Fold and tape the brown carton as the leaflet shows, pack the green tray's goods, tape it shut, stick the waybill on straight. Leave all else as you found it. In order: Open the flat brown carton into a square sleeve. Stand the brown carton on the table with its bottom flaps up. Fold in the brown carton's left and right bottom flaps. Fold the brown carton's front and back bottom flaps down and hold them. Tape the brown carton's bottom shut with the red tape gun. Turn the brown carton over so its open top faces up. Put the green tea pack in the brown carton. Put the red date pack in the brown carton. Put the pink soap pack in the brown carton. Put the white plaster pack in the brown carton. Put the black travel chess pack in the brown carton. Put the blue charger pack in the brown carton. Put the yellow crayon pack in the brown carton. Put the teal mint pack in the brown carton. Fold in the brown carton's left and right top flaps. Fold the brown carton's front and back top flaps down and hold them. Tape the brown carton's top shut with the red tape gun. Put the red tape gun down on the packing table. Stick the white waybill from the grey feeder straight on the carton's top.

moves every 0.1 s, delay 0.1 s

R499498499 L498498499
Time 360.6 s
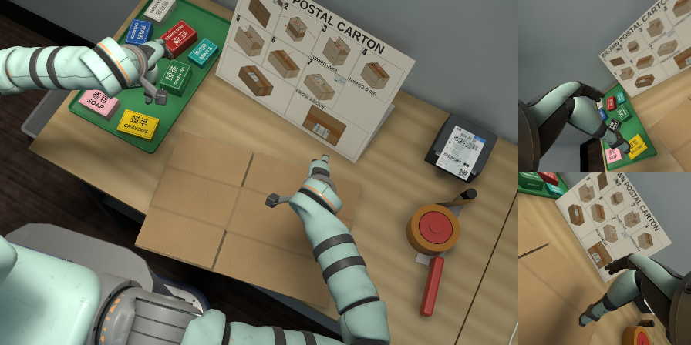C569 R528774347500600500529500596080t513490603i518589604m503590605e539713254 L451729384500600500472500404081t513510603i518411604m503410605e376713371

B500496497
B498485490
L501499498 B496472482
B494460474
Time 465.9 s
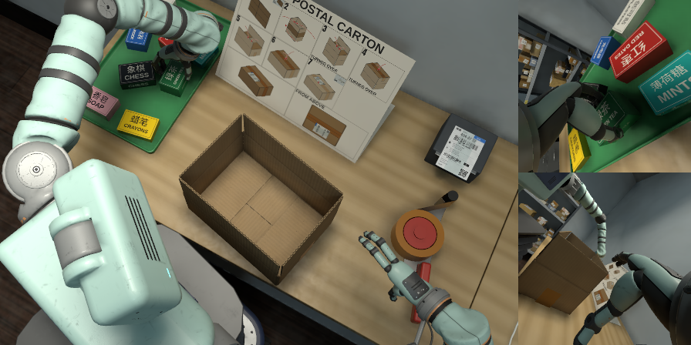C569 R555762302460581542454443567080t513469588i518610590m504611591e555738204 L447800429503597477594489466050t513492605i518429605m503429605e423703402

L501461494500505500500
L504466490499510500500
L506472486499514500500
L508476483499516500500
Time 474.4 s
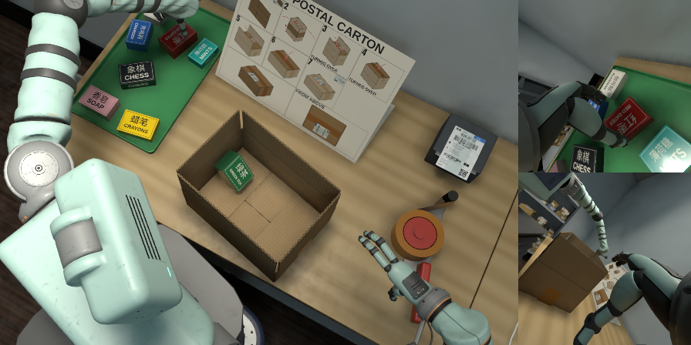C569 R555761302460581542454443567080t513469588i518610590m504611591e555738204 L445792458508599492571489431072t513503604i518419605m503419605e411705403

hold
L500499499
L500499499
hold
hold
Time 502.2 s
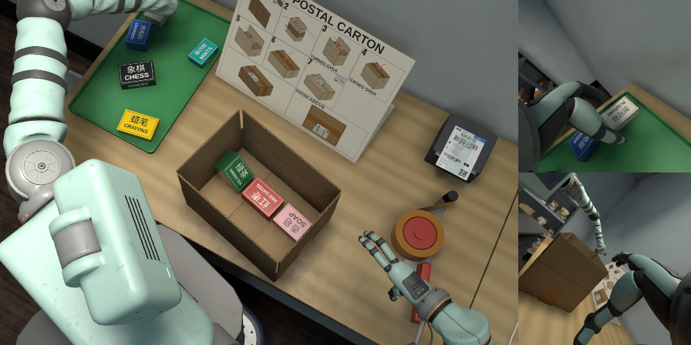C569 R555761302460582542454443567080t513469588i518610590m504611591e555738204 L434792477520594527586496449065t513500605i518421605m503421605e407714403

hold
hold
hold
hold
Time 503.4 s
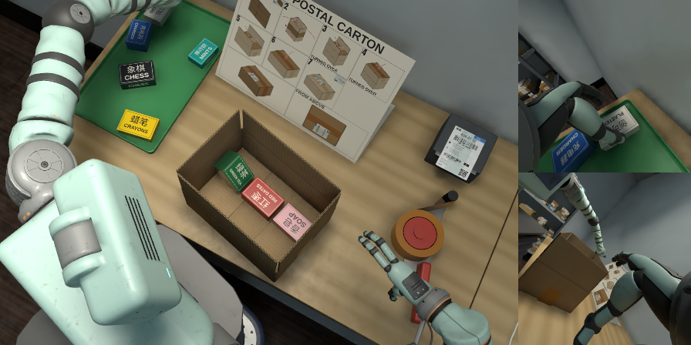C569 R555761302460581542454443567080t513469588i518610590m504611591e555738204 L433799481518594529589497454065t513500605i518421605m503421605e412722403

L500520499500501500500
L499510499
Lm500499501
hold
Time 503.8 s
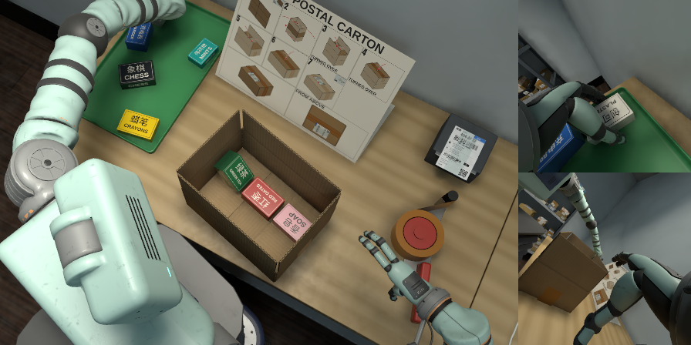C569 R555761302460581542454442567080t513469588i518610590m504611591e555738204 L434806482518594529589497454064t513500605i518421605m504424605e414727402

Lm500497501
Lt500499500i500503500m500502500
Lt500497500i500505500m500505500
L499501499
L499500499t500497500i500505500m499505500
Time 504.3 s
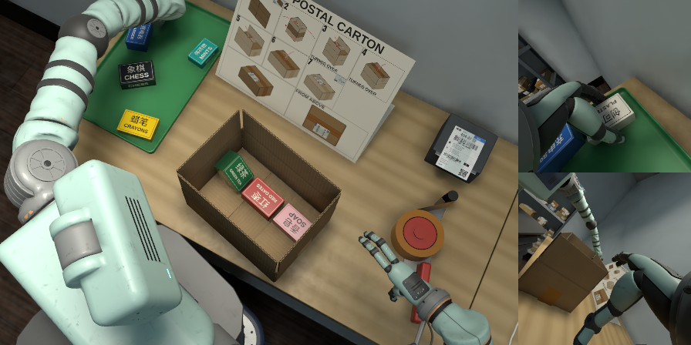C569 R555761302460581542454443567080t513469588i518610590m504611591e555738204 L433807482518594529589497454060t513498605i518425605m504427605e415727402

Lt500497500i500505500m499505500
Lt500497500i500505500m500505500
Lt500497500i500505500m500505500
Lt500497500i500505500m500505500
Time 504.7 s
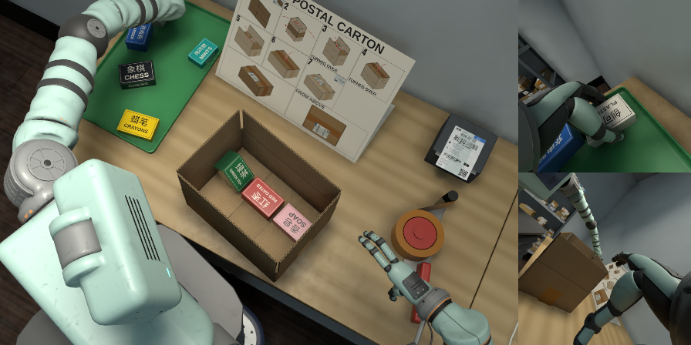C569 R555761302460581542454443567080t513469588i518610590m504611591e555738204 L433807482518594529589497454051t513495605i518430605m503432605e414727402

Lt500497500i500505500m500505500
Lt500501500i500505500m500499500
Lt499500500i500501500m500501500
Lt500494500i500502500m500502500
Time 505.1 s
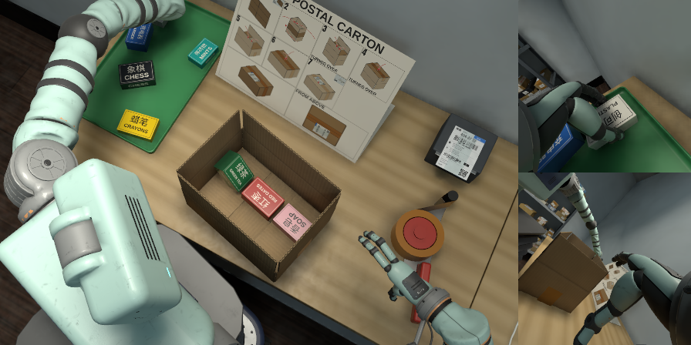C569 R555761302460581542454443567080t513469588i518610590m504611591e555738204 L433807482518594529589497454048t513495605i518435605m503434606e414727402

Lt500489499i500504499m500504499
Lt501487499i500506499m500504499
Lt501489500
Lt501488499i500508499m500506499
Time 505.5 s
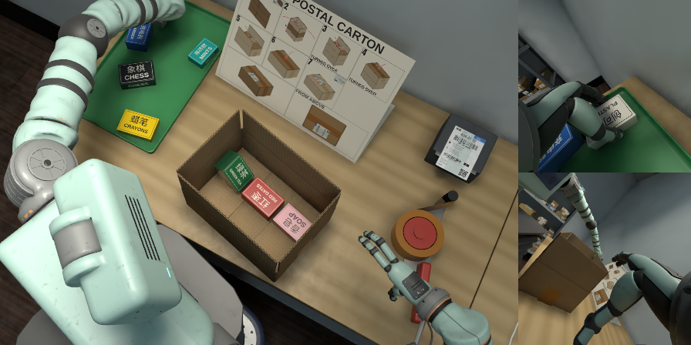C569 R555761302460582542454443567080t513469588i518610590m504611591e555738204 L433807482518594529589497454045t513493605i518435605m503435605e414727402

hold
L499499499
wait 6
L498498499
hold
hold
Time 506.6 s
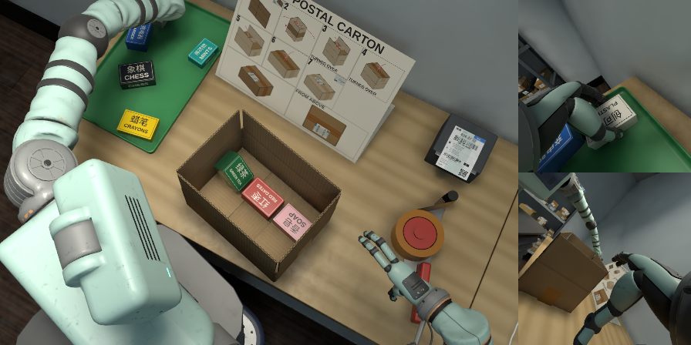C569 R555761302460581542454443567080t513469588i518610590m504611591e555738204 L433807482518594529589497454045t513493604i518436605m503436605e414727402

hold
L500480498
L501462496500501500500e488467504
L504458488500505500500
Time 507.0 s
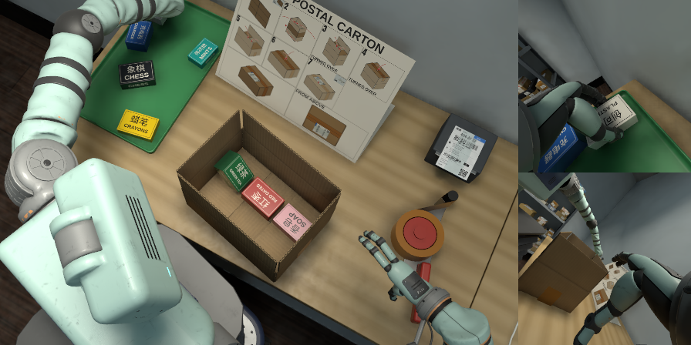C569 R555761303460582542454443567080t513469588i518610590m504611591e555738204 L433799481519594529588497453045t513493604i518436605m503436605e411720403

L508464477500509500500
L512469467499513500500
L516473461498517500500
L518475458498518499500
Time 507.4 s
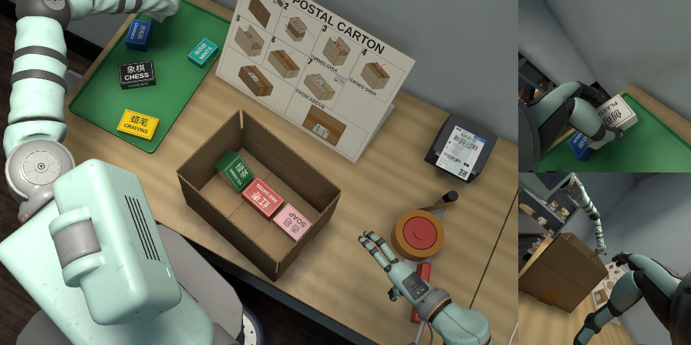C569 R555761302460581542454442567080t513469588i518610590m504611591e555738204 L439786468523594525578497437045t513493604i518436605m503436605e399704402

L519476457498518499500
L519476457498519500500
L518475457498519500500
L518475457498519500500e484484492
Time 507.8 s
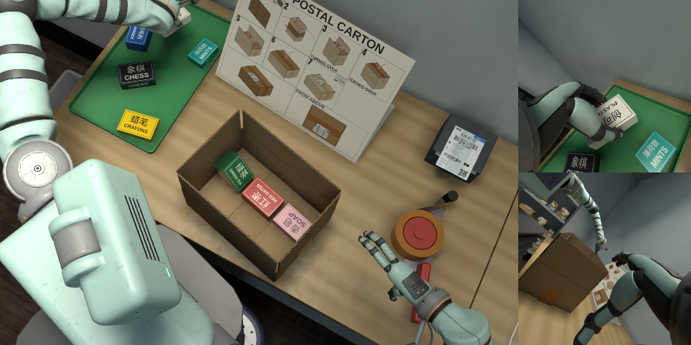C569 R555761302460581542454442567080t513469588i518610590m504611591e555738204 L448776449529594515558495418045t513493604i518436605m503436605e389697398

L519476457498519500500
L519476457498519500500
L519476457498519499500
L519475457498518499500
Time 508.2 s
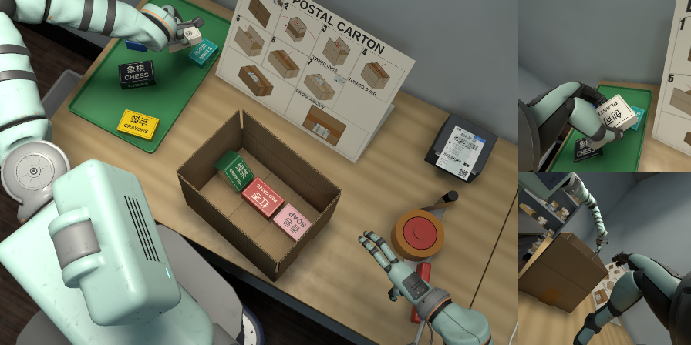C569 R555761302460581542454442567080t513469588i518610590m504611591e555738204 L457766431533594505532494406045t513493604i518436605m503436605e384692395

L519476457498518500500
L519475457499519500500
L519476457499519500500
L519477457498519500500e505490498
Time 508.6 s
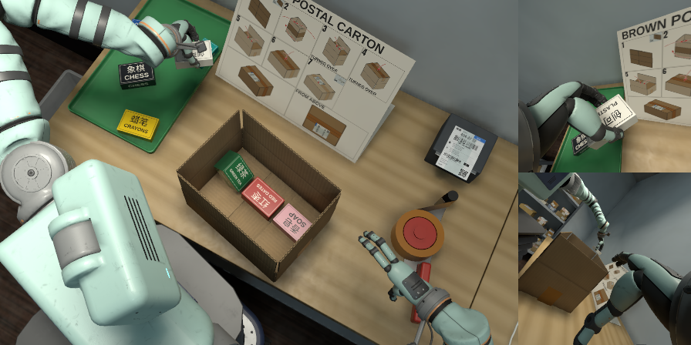C569 R555761302460581542454443567080t513469588i518610590m504611591e555738204 L466756412532595494505492400045t513493604i518436605m503436605e382689394

L520477457498518499500e509487498
L522480457498517499500e514489501
L524483457498516500500
L526487457499515500500
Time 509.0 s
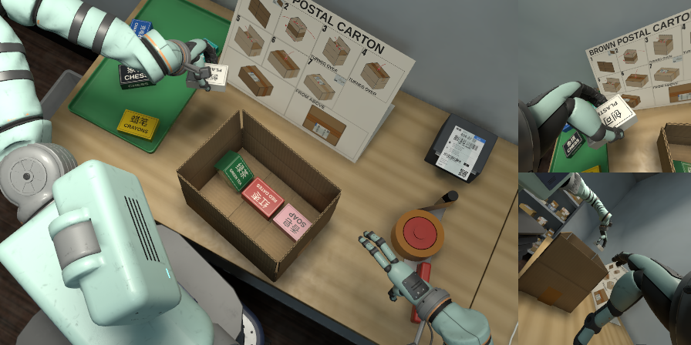C569 R555761302460581542454443567080t513469588i518610590m504611591e555737204 L476748393530594484480490403045t513493604i518436605m503436605e388684394

L528492456499514500500
L530495456498512500500
L531497456498511499500
L531498456499511499500e549492497
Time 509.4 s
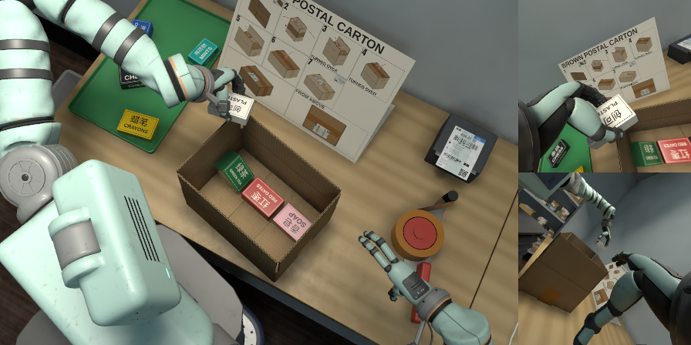C569 R555761302460582542454443567080t513469588i518610590m504611591e555738204 L490746374526594478462489408045t513493604i518436605m503436605e407680396

L531498457499510499500e550492493
L531498456499510499500e549493490
L531498456499511499500
L531499457499511500500
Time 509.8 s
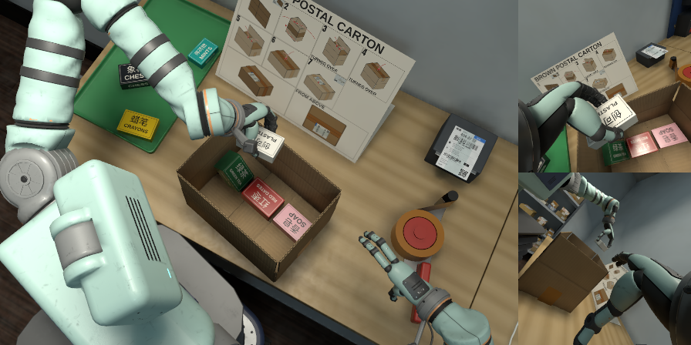C569 R555762302460581542454443567080t513469588i518610590m504611591e555738204 L505746355522594473448488416045t513493604i518436605m503436605e429676392

L531499458499510500500
L528503460499509499500
L524509465499508499500
L516524478499506499500
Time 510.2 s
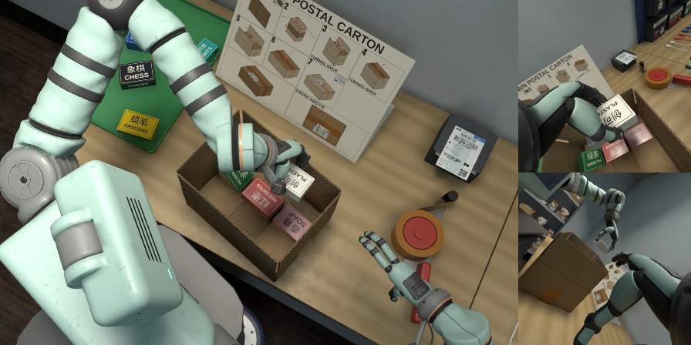C569 R555762302460581542454442567080t513469588i518610590m504611591e555738204 L518748338518594470437487424045t513493604i518436605m503436605e448678384

L507539491
L501548499
L499551501
L499552501
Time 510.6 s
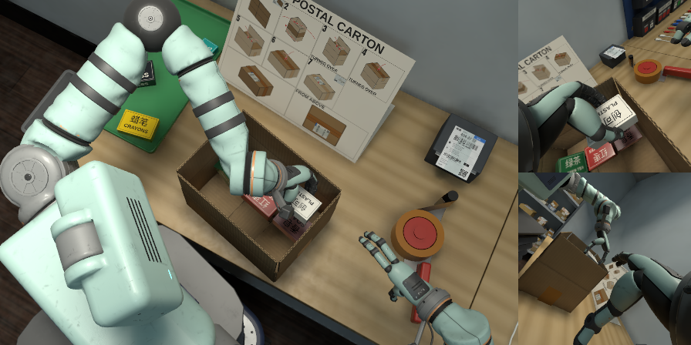C569 R555761302460582542454443567080t513469588i518610590m504611591e555738204 L520768335517593469435487425045t513493604i518436605m503436605e456693385

L499553500
L498552500
L498548501
L498538501
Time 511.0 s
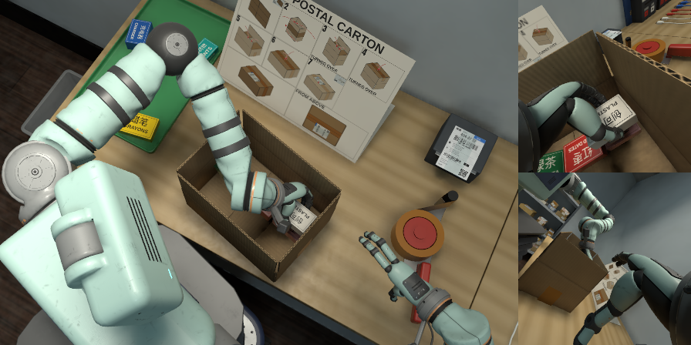C569 R555761302460581542454442567080t513469588i518610590m504611591e555738204 L521792335517593469435487425045t513493604i518436605m503436605e460712385

L498526500e496533501
L498513500e495522502
hold
hold
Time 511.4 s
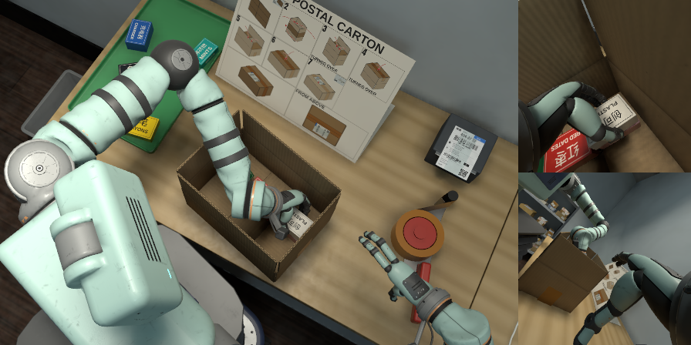C569 R555761302460581542454442567080t513469588i518610590m504611591e555738204 L520799335518593469435488425045t513494604i518436605m503436605e459721385

hold
L499499501t500491500i499505499m500504499
L499497501t500497500i500502500m500501500
L499495500t500501500i500499500m500499500
L498489500t500501500i500498500m500498500
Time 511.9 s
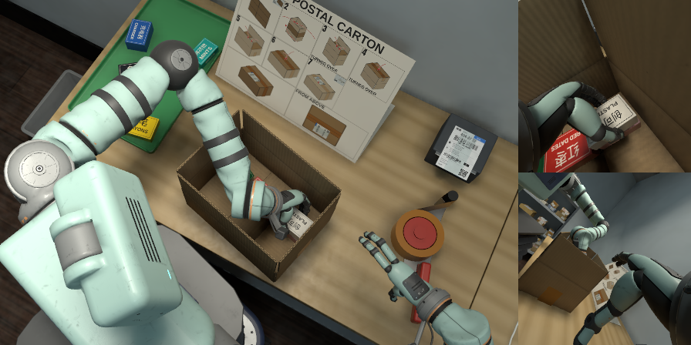C569 R555762302460581542454442567080t513469588i518610590m504611591e555738204 L521798335518593469435487425046t513495604i518436605m503436605e459721385

L498470500t500501500i500498500m500498500
L498452500t500502500i500498500m500497500
L499445499t500505500i500493500m500493500e496456503
L499444500t500509500i500486500m500486500e494454501
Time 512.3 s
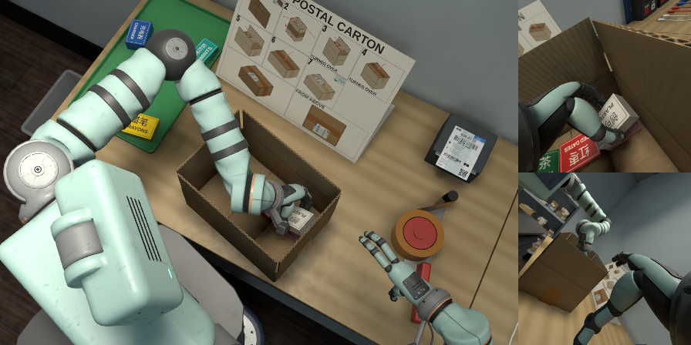C569 R555761302460581542454442567080t513469588i518610590m504611591e555738204 L520784335518593469435487425051t513497604i518433605m503433605e457707387

L499444500t500509500i500485500m500486500e491457500
L498444500t500505500e489459498
L498445501t499500500e486459497
L495448503t500498500
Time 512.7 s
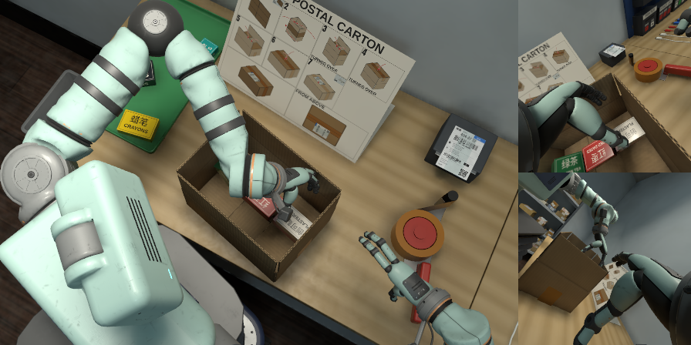C569 R555761302460581542454442567080t513469588i518610590m504611591e555738204 L520760336518593469435488425075t513506604i518418605m503419606e452688386

L486461511500499501500m500499500
L477475521501497501500
L469487530501495502500
L462496536501494502500
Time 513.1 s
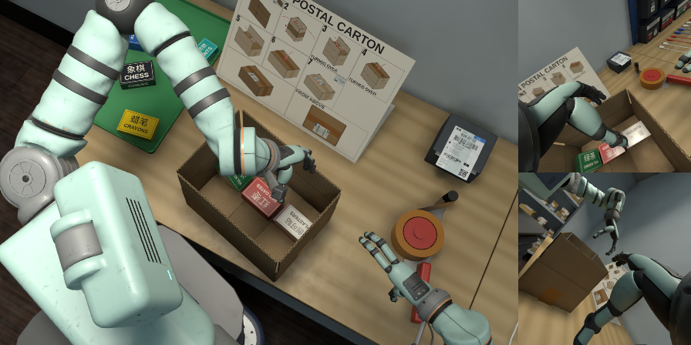C569 R555761302460581542454442567080t513469588i518610590m504611591e555738204 L513745342518594470437487423074t513504604i518417605m503418605e439679390

L459500538501494502500
L459500538502494503500
L460499538502494503500
L460500538502494503500
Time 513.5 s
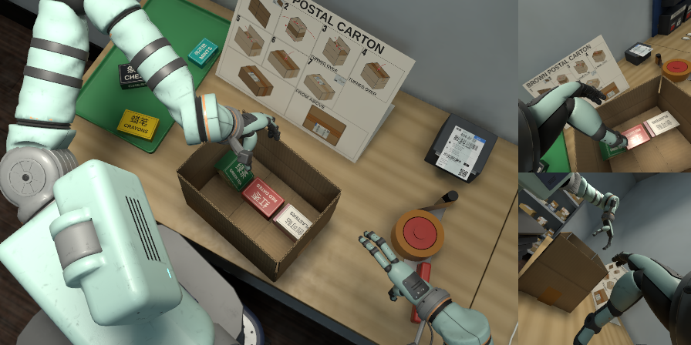C569 R555761302460581542454442567080t513469588i518610590m504611591e555738204 L496744358518595473445487418074t513504604i518417605m503417605e416680396

L459501539502493503500
L460501539502493503500
L461503538502493503500
L461507537502493503500
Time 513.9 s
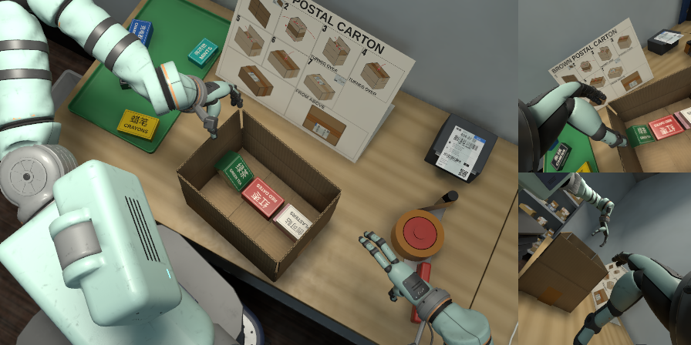C569 R555761302460581542454442567080t513469588i518610590m504611591e555738204 L478745375517596477454487412074t513504604i518417605m503417605e391683395

L463512536502492504500
L465517535502491504500
L467523533503489504500
L469527532503489504500
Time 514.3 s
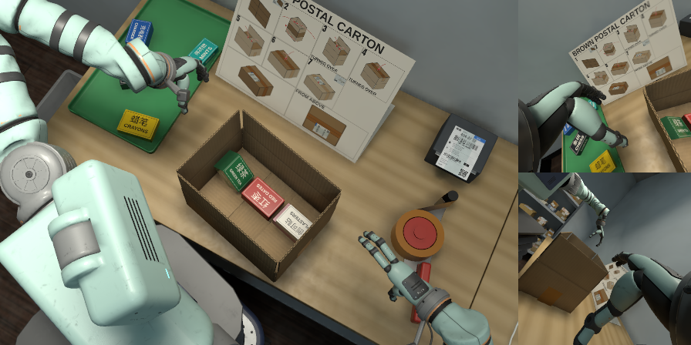C569 R555761302460581542454442567080t513469588i518610590m504611591e555738204 L462752390515597481466487407074t513504604i518417605m503417605e375689390

L470530531503489505500
L470531531503488505500
L470531531503488504500
L470531531503488504500
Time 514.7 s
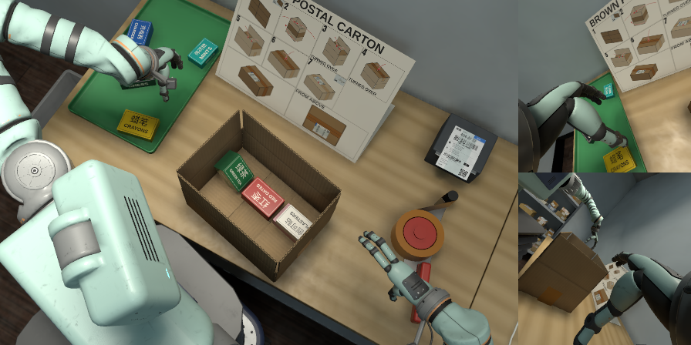C569 R555761302460581542454442567080t513469588i518610590m504611591e555738204 L449765404511598487484489402074t513504604i518417605m503417605e369693388

L470531530503488504500
L470532530503488504500
L471532531503488505500
L471531531503489505500e508507507
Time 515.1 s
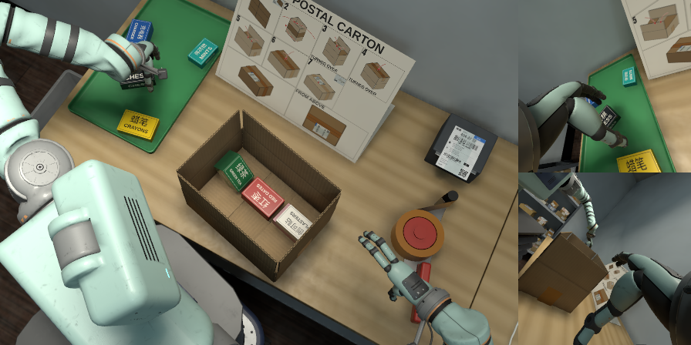C569 R555761302460581542454443567080t513469588i518610590m504611591e555738204 L435780418507599492502492400074t513504604i518417605m503417605e369696389

L471531531504489504500e510508508
L473529528504489504500e511510509
L483517517502493502500
hold
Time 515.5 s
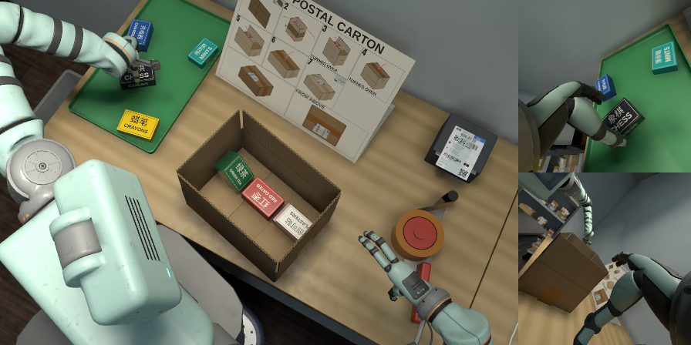C569 R555761302460582542454443567080t513469588i518610590m504611591e555738204 L422794430501600496518496402074t513504604i518417605m503417605e373700392

hold
hold
hold
L500499500
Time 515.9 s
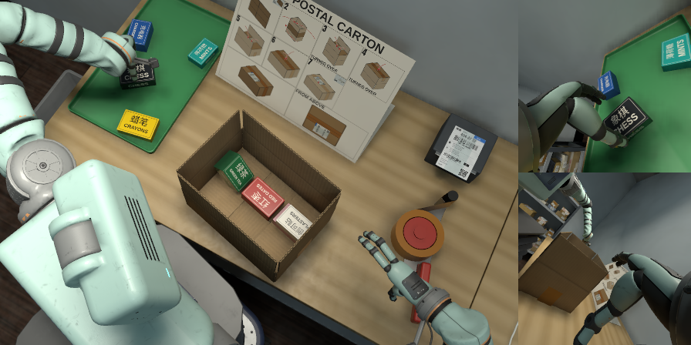C569 R555761302460581542454443567080t513469588i518610590m504611591e555738204 L422794431501600497519497402074t513504604i518417605m503417605e373700392

L500507500
L500521500
L500526500
L500523500500501500500
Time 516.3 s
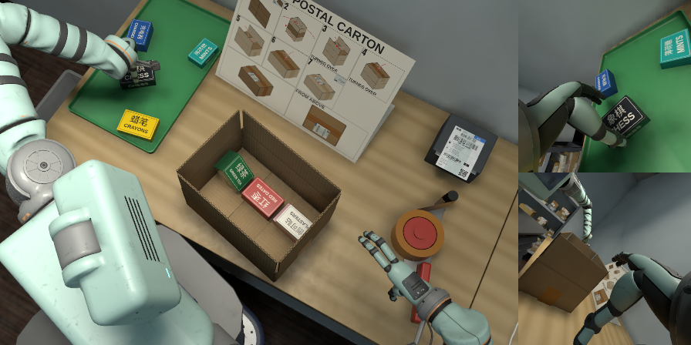C569 R555761302460582542454443567080t513469588i518610590m504611591e555738204 L422800431501600497519497402074t513504604i518417605m503417605e376704394

L499515499
L499506499
hold
hold
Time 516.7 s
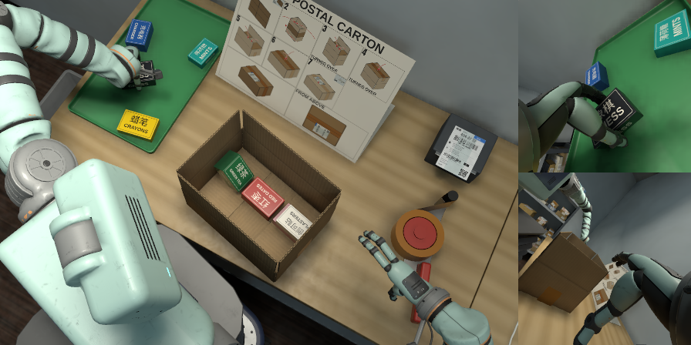C569 R555761302460582542454443567080t513469588i518610590m504611591e555738204 L422806431501600497518497402074t513504604i518417605m503417605e378706396

hold
Lt500495500i500505500m500505500
hold
L499499499t500495500i500505500
Lt500495500i500505500m500505500
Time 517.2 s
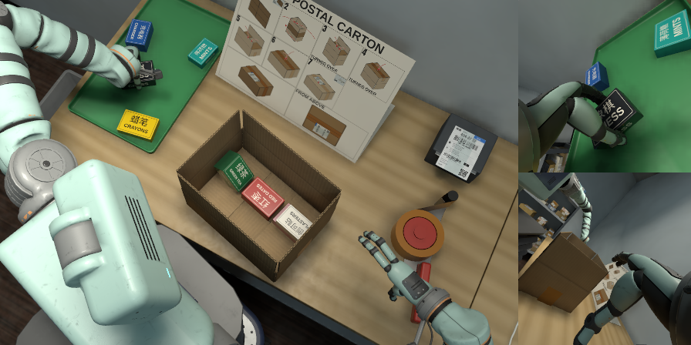C569 R555761302460582542454443567080t513469588i518610590m504611591e555738204 L422806431501600497518497402065t513499604i518422605m503421605e378706396

Lt500495500i500505500m500505500
Lt500495500i500505500m500505500
Lt500495500i500505500m500505500
Lt500501500i500501500m500505500
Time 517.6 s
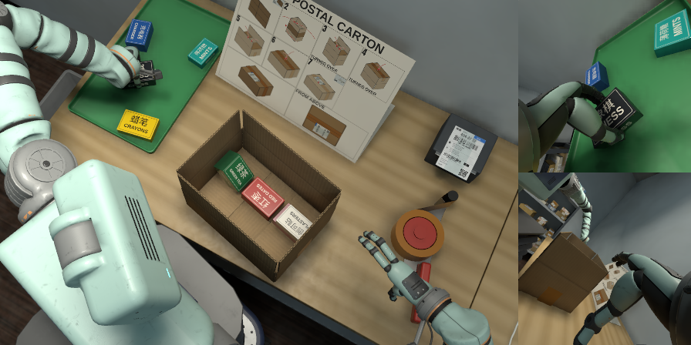C569 R555761302460582542454443567080t513469588i518610590m504611591e555738204 L422806431501600497518497402056t513496604i518427605m503428606e378706396

Lt500497500i500502500m500501500
Lt500492500i500504500m500501499
Lt500487500i500507500m500502499
Lt500487500
Li499508500m500505500
hold
L500500500
hold
hold
L499500499
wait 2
L500481499
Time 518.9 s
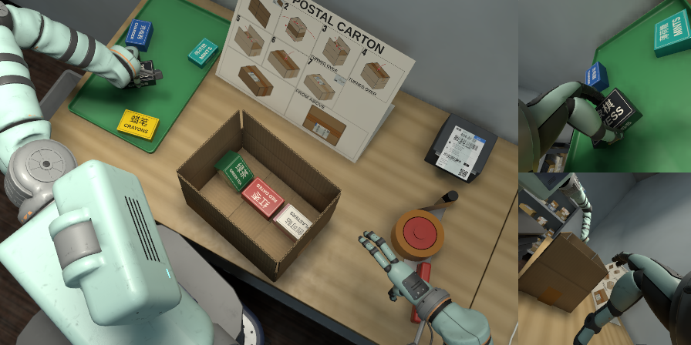C569 R555761302460581542454443567080t513469588i518610590m504611591e555738204 L422806431501600497518497402053t512494605i517428605m503428605e378706396

L501462497
L507456490500503500500
L515459482500507500500
L522462475499510501500
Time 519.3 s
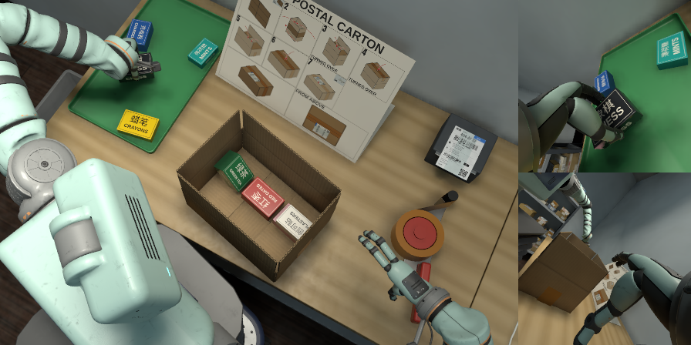C569 R555761302460582542454443567080t513469588i518610590m504611591e555738204 L425792428501600497515497401053t513494605i517428605m503428606e372699391

L527465470499512501500
L530467468499513500500
L530467467499513500500e506490501
L529466467499513500500e509489502
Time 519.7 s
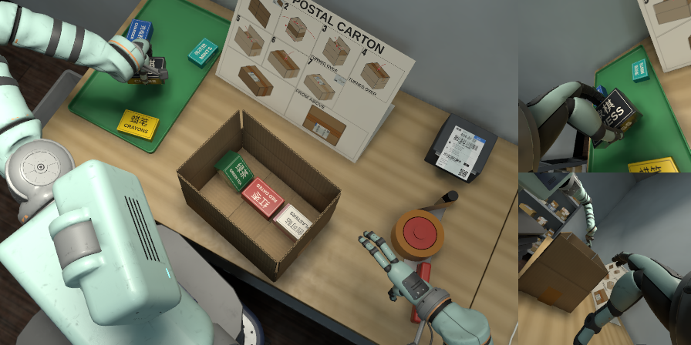C569 R555761302460581542454443567080t513469588i518610590m504611591e555738204 L437777416500600496497496400053t513494605i517428605m503428606e372695390

L529466467498513500500
L529467467498513501500
L530466467499514501500
L530467467499513500500
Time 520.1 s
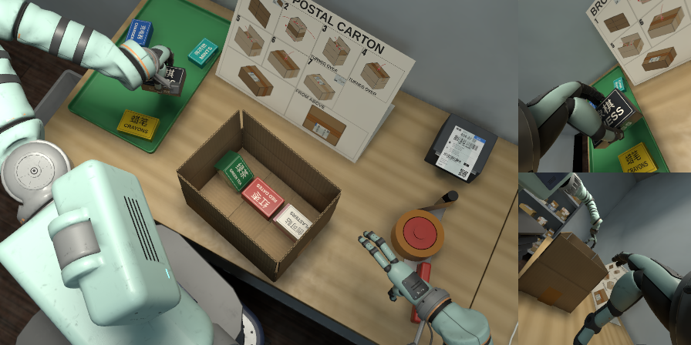C569 R555761302460581542454443567080t513469588i518610590m504611591e555738204 L450762402498600494477494403053t513494605i517428605m503428606e377690392

L531468466498513500500
L531471465498513500500
L532475465499512500500e537482505
L534480464499510500500e544481504
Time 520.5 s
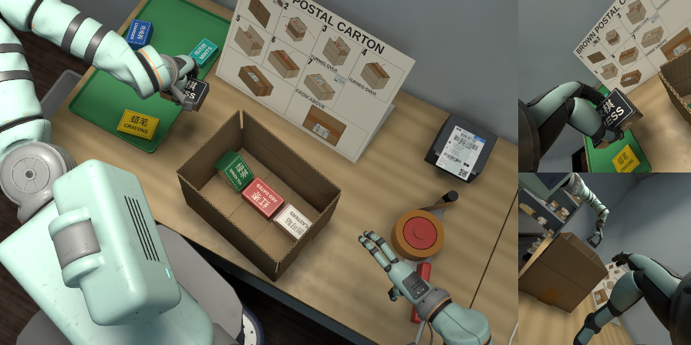C569 R555761302460582542454443567080t513469588i518610590m504611591e555738204 L465750387496600493458492409053t513494605i517428605m503428606e391684395

L536486463498509500500e549483502
L537492462499509500500
L537495462499508499500
L537497461499508499500
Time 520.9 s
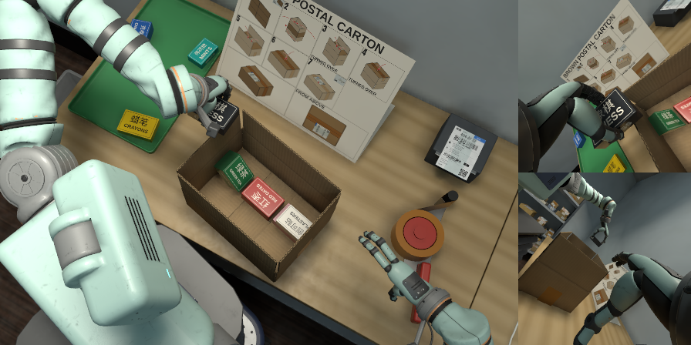C569 R555761302460582542454443567080t513469588i518610590m504611591e555737204 L481745371494600493446491416053t513494605i517428605m503428606e414677394

L538499461499508499500
L537501463499507499500
L533506466499506499500
L522520476499505499500
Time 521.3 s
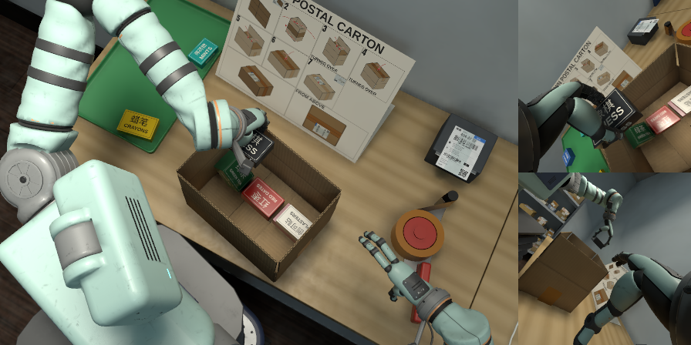C569 R555762302460581542454443567080t513469588i518610590m504611591e555737204 L498746355493600493437490423053t513494605i517428605m503428606e437675388

L511535488
L504546497499501499500
L500552500
L499554501
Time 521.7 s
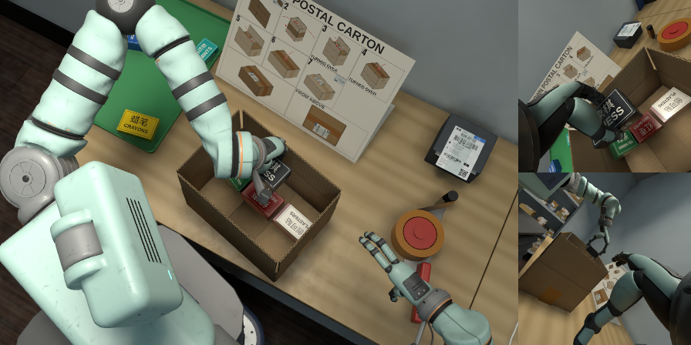C569 R555761302460581542454443567080t513469588i518610590m504611591e555737204 L504762350493599493434490425053t513494605i517428605m503428606e448687388

L499554500
L498553500
L498551501
L498541501
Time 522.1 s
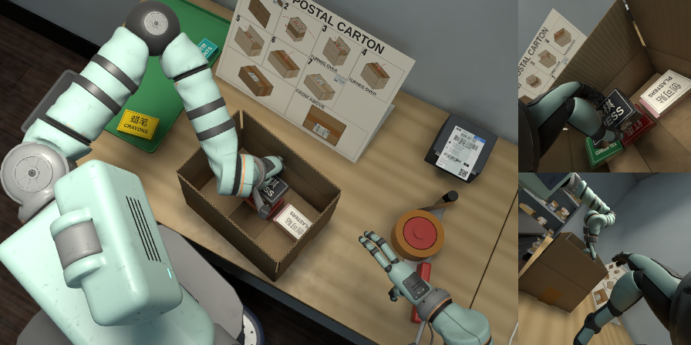C569 R555761302460581542454442567080t513469588i518610590m504611591e555737204 L504786350493599493434490425053t513494605i517428605m503428606e454706389

L498528501
L498514500
hold
Lt502488499m500503499
